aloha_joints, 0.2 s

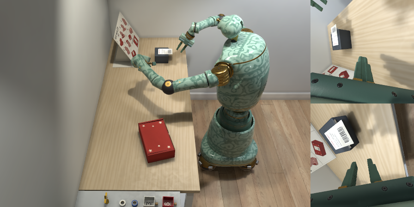R joints 97 43 -78 119 95 -90 -4, 540 -100 145, 41 30 -86, -84 -23 -49, 26. L joints 86 38 -60 66 138 -96 55, 647 182 135, 5 -71 -70, -4 70 -71, 0. Torso joints 208. Base. Camera -220 1564 1389, 36 -61 -71, -87 -50 -2
[1.509, 0.659, -1.046, 1.152, 2.412, -1.668, 0.956, 0.00, 1.692, 0.744, -1.354, 2.083, 1.666, -1.568, -0.074, 0.24, 0.208, 0.000, 0.000, 0.000]

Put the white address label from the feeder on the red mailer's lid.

[1.508, 0.659, -1.046, 1.153, 2.411, -1.667, 0.955, 0.00, 1.564, 0.911, -1.278, 2.136, 1.407, -1.380, -0.346, 0.24, 0.208, 0.000, 0.000, 0.000]
